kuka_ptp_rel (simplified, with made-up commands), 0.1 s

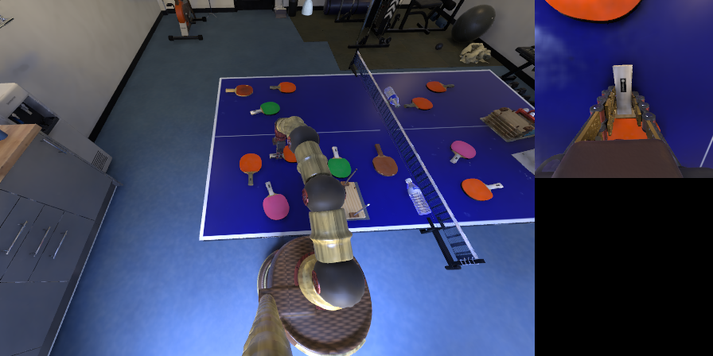R joints -5 69 18 45 2 48 -93, 805 73 21, 0 2 -100, 99 12 0, 29. Torso joints 324. Base. Head -3 60. Camera 49 190 1038, 49 -3 -87, -5 -100 0

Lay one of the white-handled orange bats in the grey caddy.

PTP_REL {A1 0.00, A2 -0.52, A3 0.16, A4 0.39, A5 0.01, A6 -0.05, A7 0.00}
GRIP(0.0)
